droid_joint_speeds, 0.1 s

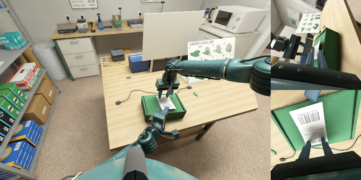R joints 91 25 -114 69 -85 63 -142, 580 -166 83, 11 1 -99, -11 99 0, 36. L joints 13 0 -58 91 -45 -31 155, 462 -157 94, 82 -54 -16, -21 -3 -98, 12. Torso joints 479. Base. Head 0 43. Camera 111 0 563, 73 0 -68, 0 -100 0

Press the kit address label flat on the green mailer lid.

[0.20, 0.17, 0.01, 0.39, -0.03, 0.10, 0.20, 0.67, -0.22, 0.28, -0.07, 0.73, 0.19, -0.28, -0.25, 0.53, 0.000, 0.000, 0.000, 0.00, 0.00, 0.00]
